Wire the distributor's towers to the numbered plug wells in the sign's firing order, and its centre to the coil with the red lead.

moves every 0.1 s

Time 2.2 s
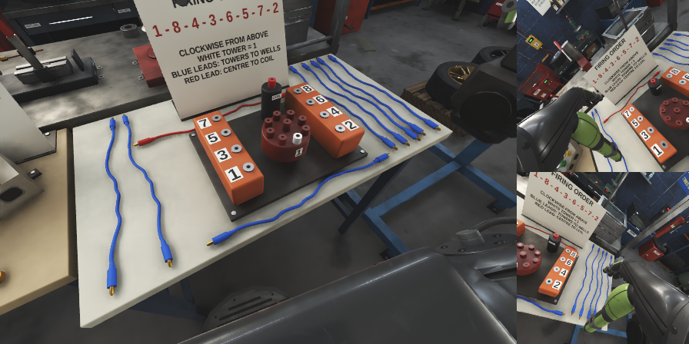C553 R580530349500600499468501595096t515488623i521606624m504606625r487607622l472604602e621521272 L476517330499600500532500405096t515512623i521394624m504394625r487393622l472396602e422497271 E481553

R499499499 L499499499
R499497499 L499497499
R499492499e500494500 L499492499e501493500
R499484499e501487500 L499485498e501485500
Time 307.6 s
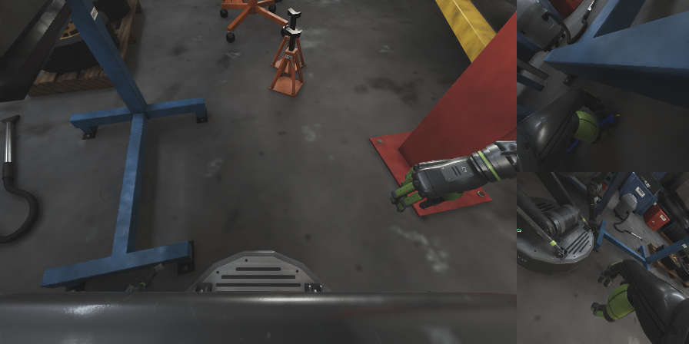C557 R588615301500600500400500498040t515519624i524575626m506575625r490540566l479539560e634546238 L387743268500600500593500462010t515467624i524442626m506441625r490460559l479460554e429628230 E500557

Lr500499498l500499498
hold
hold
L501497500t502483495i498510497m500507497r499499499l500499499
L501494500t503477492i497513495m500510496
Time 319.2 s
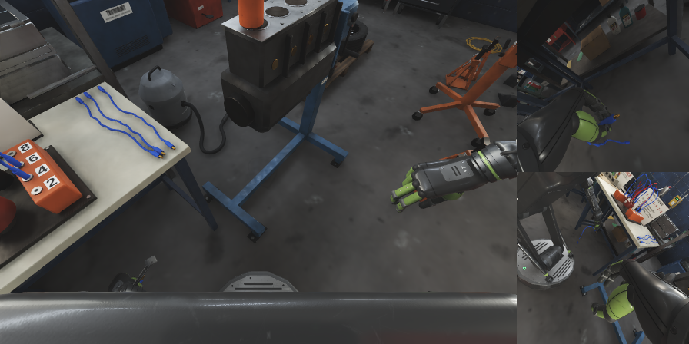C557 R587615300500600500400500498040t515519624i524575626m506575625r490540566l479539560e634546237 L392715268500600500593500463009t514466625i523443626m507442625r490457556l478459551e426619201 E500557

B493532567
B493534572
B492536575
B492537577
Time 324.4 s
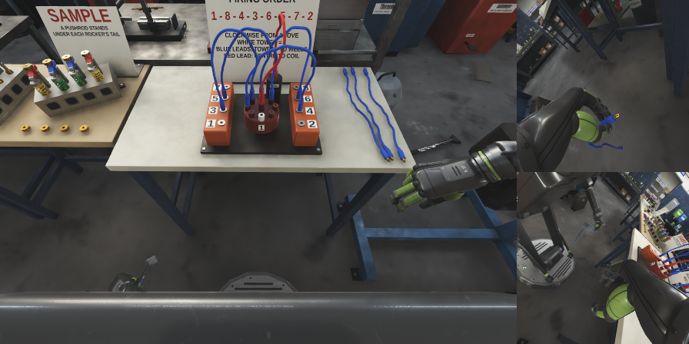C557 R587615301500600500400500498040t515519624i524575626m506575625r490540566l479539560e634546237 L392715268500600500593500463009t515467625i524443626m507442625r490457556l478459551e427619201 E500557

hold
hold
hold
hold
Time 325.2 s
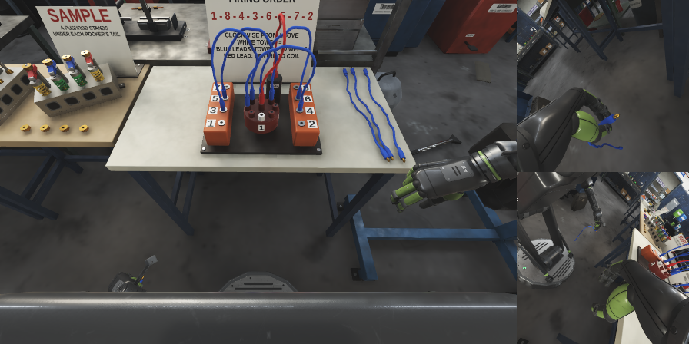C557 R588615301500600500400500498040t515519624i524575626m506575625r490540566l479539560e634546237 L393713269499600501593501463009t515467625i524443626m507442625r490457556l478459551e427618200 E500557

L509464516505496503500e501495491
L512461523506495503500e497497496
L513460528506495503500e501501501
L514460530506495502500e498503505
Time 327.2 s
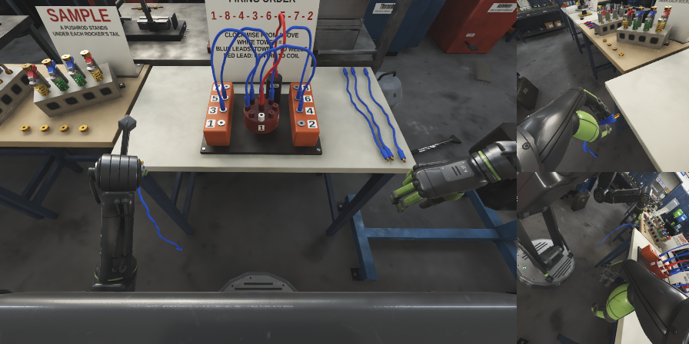C557 R587615300500600500400500498040t515519624i524575626m506575625r490540566l479539560e634546237 L417624331512588546599492490009t515467625i524443626m507442625r490457556l478459551e428627247 E500557

L502463526507501491500e503493541
L501469525506502492500e496491535
L499480523505501494500e489490525
L499489520504501495500e492493516
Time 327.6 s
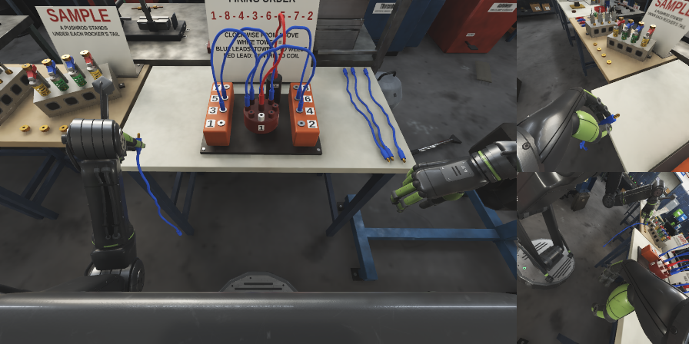C557 R587616300500600500400500498040t515519624i524575626m506575625r490540566l479539560e634546237 L418611343522582553597482487009t515467625i524443626m507442625r490457556l478459551e427623262 E500557

L499496512503501497500
hold
hold
hold
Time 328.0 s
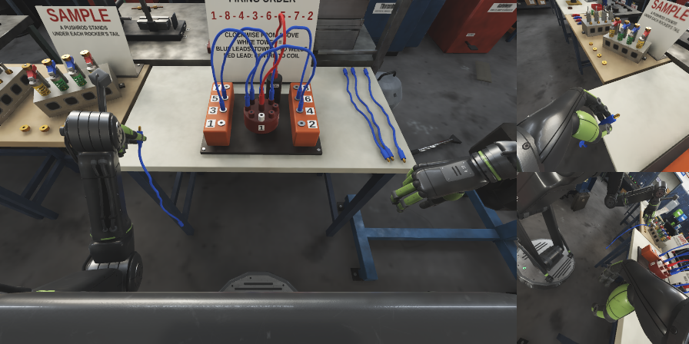C557 R587615300500600500400500498040t515519624i524575626m506575625r490540566l479539560e634546237 L419610346525580555597480486009t515467625i524443626m507442625r490457556l478459551e426623264 E500557

hold
hold
hold
L498499498
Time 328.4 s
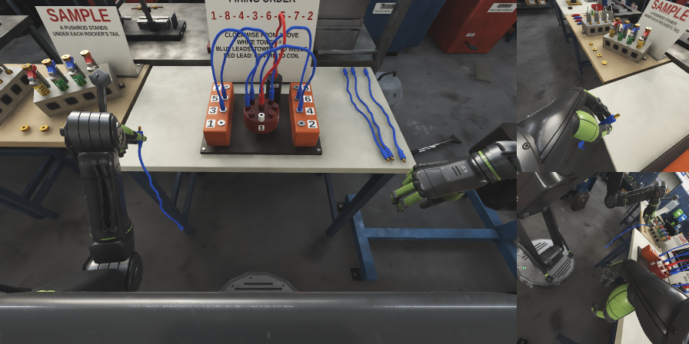C557 R587615300500600500400500498040t515519624i524575626m506575625r490540566l479539560e634546237 L419610346525580555597480486009t515467625i524443626m507442625r490457556l478459551e427623264 E500557

hold
hold
hold
B501500500
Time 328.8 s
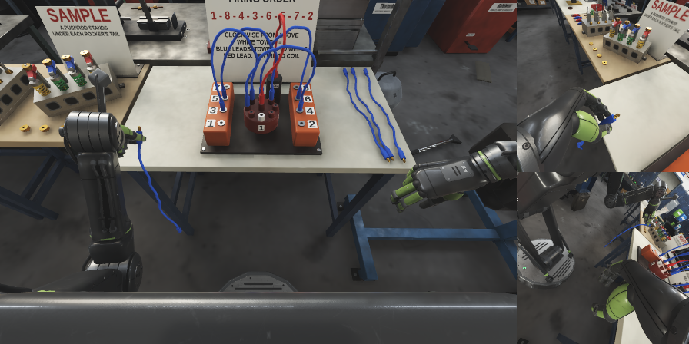C557 R587615300500600500400500498040t515519624i524575626m506575625r490540566l479539560e634546237 L418610346525580555597480486009t515467625i524443626m507442625r490457556l478459551e426623264 E500557

Lt503475490i498511496 B508500500
B519499500
B531499500
B541499500
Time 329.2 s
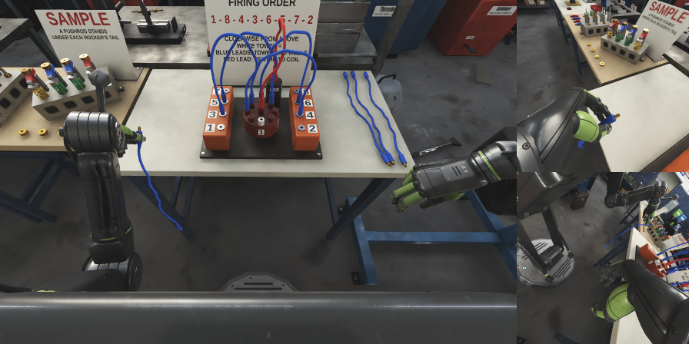C557 R588615301500600500400500498040t515519624i524575626m506575625r490540566l479539560e634546240 L418610347525580555597480486009t515466625i525443626m507442625r490457556l478459551e426623266 E500557

B549499500
B553498501
B554498501
B553498500
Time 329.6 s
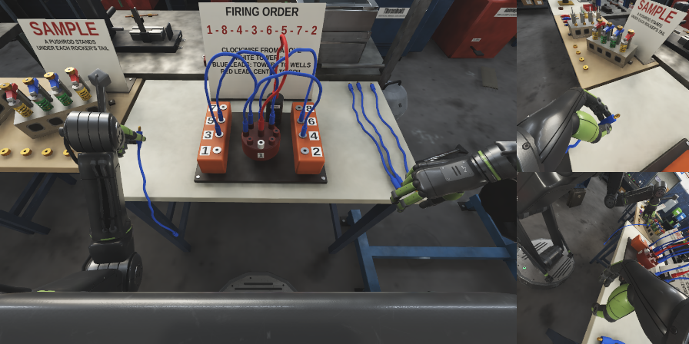C557 R587615300500600500400500498040t515519624i524575626m506575625r490540566l479539560e634546236 L418610346525580555597480486009t515466625i525443626m507442625r490457556l478459551e426623263 E500557

B549499500
B543499500
B534499500
B524499500
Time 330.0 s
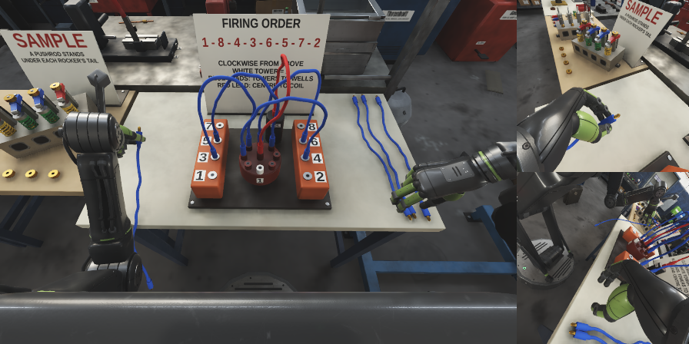C557 R587616300500600499400500498040t515519624i524575626m506575625r490540566l479539560e634545235 L418610345525580554597480486009t515466625i525443626m507442625r490457556l478459551e426623262 E500557

B512500500
hold
hold
hold
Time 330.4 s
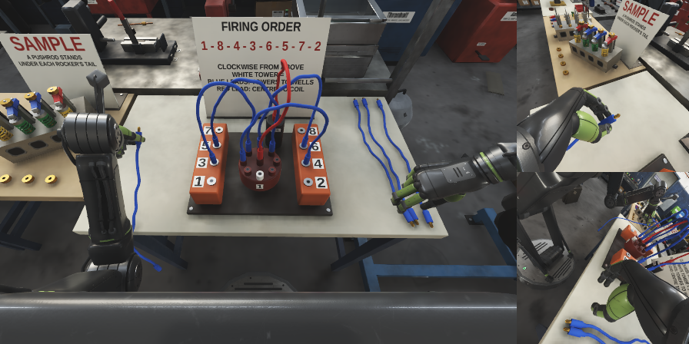C557 R587615300500600500400500498040t515519624i524575626m506575625r490540566l479539560e634545236 L418610345525580555597480486009t515466625i525443626m507442625r490457556l478459551e426623263 E500557

hold
hold
Lt505476490i497512495
hold
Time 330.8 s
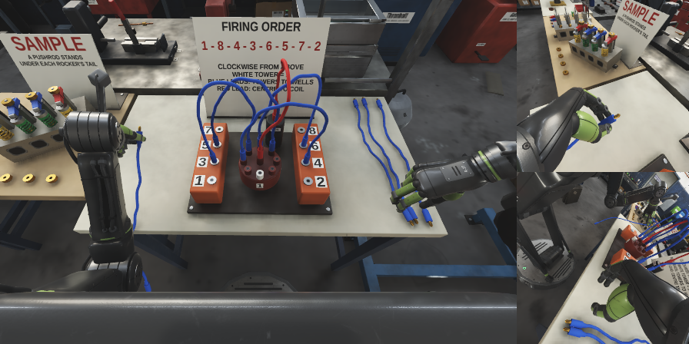C557 R587616300500600500400500498040t515519624i524575626m506575625r490540566l479539560e634546237 L418610346525580555597480486009t515466625i525443626m507442625r490457556l478459551e426623263 E500557

hold
hold
L499502502
L499505508
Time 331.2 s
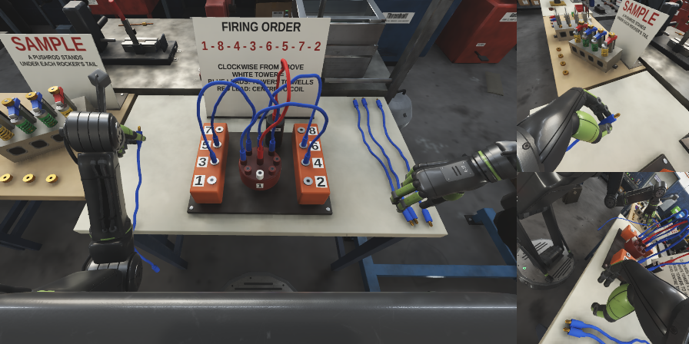C557 R587615300500600500400500498040t515519624i524575626m506575625r490540566l479539560e634546237 L418611346525580555597480486009t516466624i525443626m507442625r490457556l478459551e426623264 E500557

L499509515
L498513520501500500500
L498517525
L498519529
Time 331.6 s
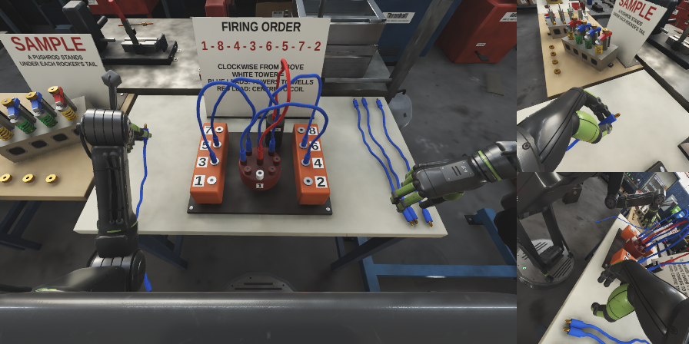C557 R587615300500600500400500498040t515519624i524575626m506575625r490540566l479539560e634546237 L418617355525580555597480485009t516466624i525443626m507442625r490457556l478459551e428622266 E500557

L498520531t503476490m498509496
L498520531501499500500e496494511
L498519530e494493512
L498516529502500499500e494492513
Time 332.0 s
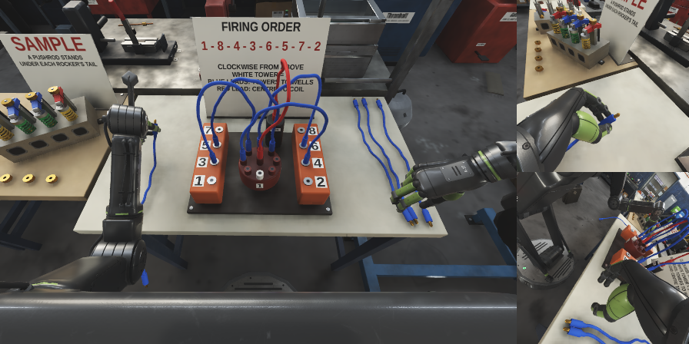C557 R587615300500600500400500498040t515519624i524575626m506575625r490540566l479539560e634546237 L417626369524580555597480486009t516466624i525443626m505442625r490457556l478459551e428620271 E500557

L499513527e497491515
L498511526e501491517
L499509526e504490518
L500507524
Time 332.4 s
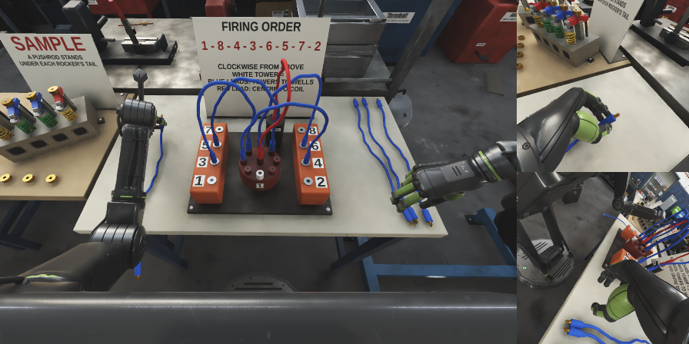C557 R587615300500600500400500498040t515519624i524575626m506575625r490540566l479539560e634545237 L417631382525579556597479485009t516466624i525443626m505442625r490457556l478459551e428615279 E500557

L500505521
L499505518
L499503513t502476491i496513495m500508497
L499502507
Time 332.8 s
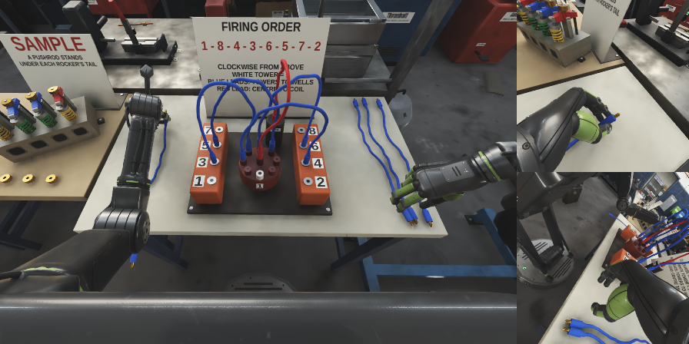C557 R587616300500600500400500498040t515519624i524575626m506575625r490540566l479539560e634545236 L417634390525579556597480485009t516466624i525442626m505442625r490457556l478459551e429612284 E500557

L499500503
hold
hold
hold
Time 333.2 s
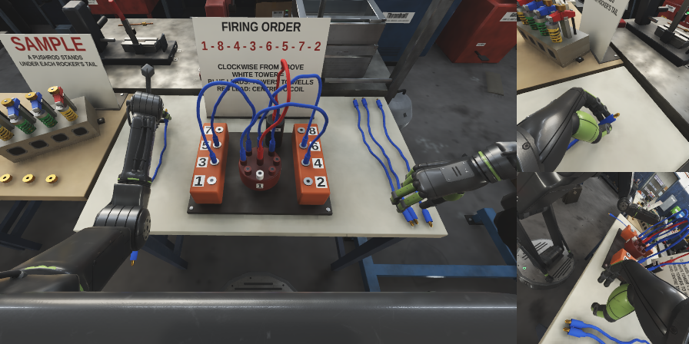C557 R587616300500600500400500498040t515519624i524575626m506575625r490540566l479539560e634545237 L417634391525579556597480485009t515466624i523442626m505442625r490457556l478459551e430611285 E500557

L500501505498499502500e499493509
L500501511495497504500e500485517
L499501514495497505500e499481521
L500501514495497505500
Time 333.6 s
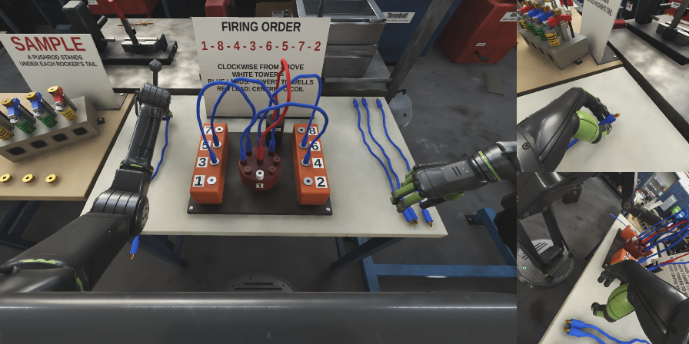C557 R587615300500600500400500498040t515519624i524575626m506575625r490540566l479539560e634545236 L417635396518584552598485490009t515466624i523442626m505442625r490457556l478459551e429606291 E500557

L499501510496497503500
L500499505498499502500
L500499501499500501500
Lt501477491i498515495
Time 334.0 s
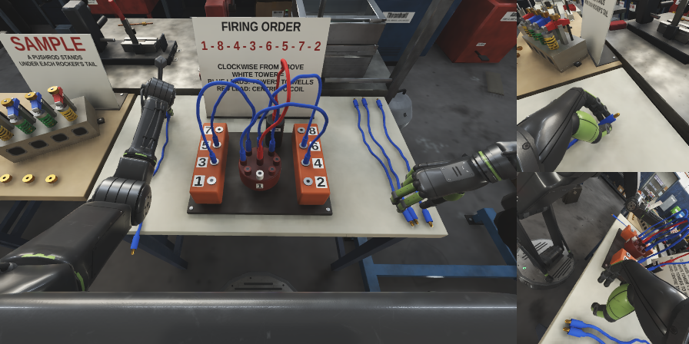C557 R587615300500600500400500498040t515519624i524575626m506575625r490540566l479539560e634545236 L417635398515586549599487492009t515466624i523442626m505442625r490457556l478459551e431601296 E500557

hold
hold
Lt501488496i499507497m500504498
Lt501500500i499500500m500501500
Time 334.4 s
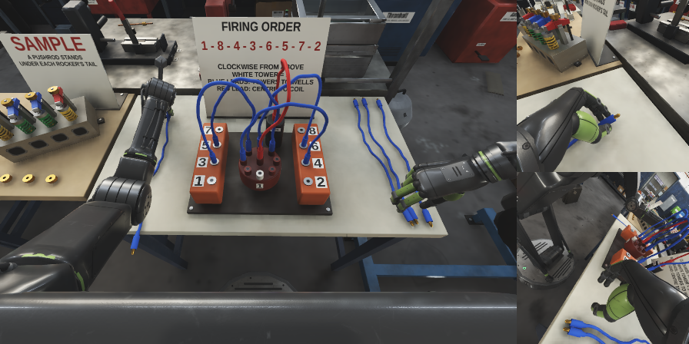C557 R587615300500600500400500498040t515519624i524575626m506575625r490540566l479539560e634545236 L417636398515586549599487492010t515467624i524442626m506442625r490457556l478459551e431601296 E500557

Lt500502500i499497500m500498500
Lt500503500i500495500m500496500
Lt500509499i500488499m500489500r500501502l500501501
Lt500514500i500484499m500485500r500500504l500501504
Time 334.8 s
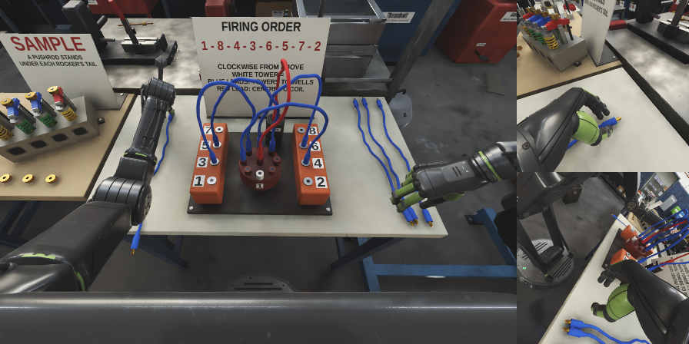C557 R587615300500600500400500498040t515519624i524575626m506575625r490540566l479539560e634545236 L418636398515586549599487492023t515473624i523434626m506435625r490457557l478459552e431601296 E500557

Lt500511500i500488499m500488500r500501505l500501503
Lt500506500r500503505l501501505
Lt500501500r500503504l501501504
Lm501500500r500502503l501501504
